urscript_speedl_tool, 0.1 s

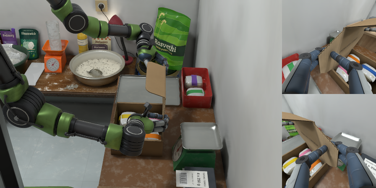R 80 858 1006, 69 34 64, 68 0 -73, 2, tips 0 -12 145, 12 5 145, -12 10 147. L 98 859 1324, 62 34 -71, -75 0 -66, 3, tips 0 11 144, 12 -7 146, -12 -12 146. Base. Camera 1098, 0 60 80, 100 0 0

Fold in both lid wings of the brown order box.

speedl(in_tool([-0.006, -0.021, -0.016, -0.14, -0.01, 0.04]), a=5) # right
rq_move(255) # right
set_thumb([0.000, 0.000, 0.000]) # right
set_index([0.000, 0.000, 0.000]) # right
set_middle([0.000, 0.000, 0.000]) # right
speedl(in_tool([-0.008, 0.019, -0.018, 0.11, 0.00, -0.05]), a=5) # left
rq_move(255) # left
set_thumb([0.000, 0.000, 0.000]) # left
set_index([0.000, 0.000, 0.000]) # left
set_middle([0.000, 0.000, 0.000]) # left
set_base([0.000, 0.000, 0.00])
